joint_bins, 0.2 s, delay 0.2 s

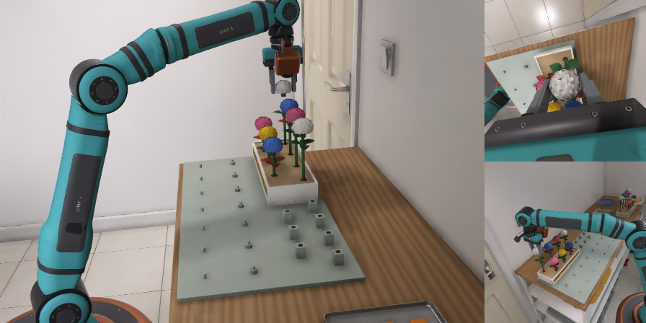R joints -27 15 67 0 98 114, 720 339 236, 0 0 -100, 100 6 0, 52. Camera 572 -1054 595, 1 92 -39, 100 -3 -7

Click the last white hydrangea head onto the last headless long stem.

128 127 132 128 125 128 104
